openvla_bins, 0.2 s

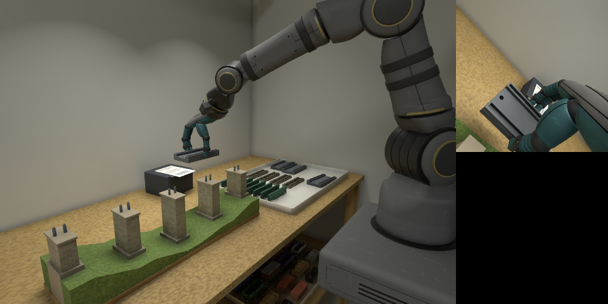R -82 -1 726, -2 97 25, -76 -17 63, 50, tips 13 7 105, 18 69 105, 3 70 105. Base. Camera 1181, -1 -97 -23

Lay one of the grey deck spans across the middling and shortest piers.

109 132 95 129 126 127 112 128 128 128 128 128 128 128 128 128 128 128 128
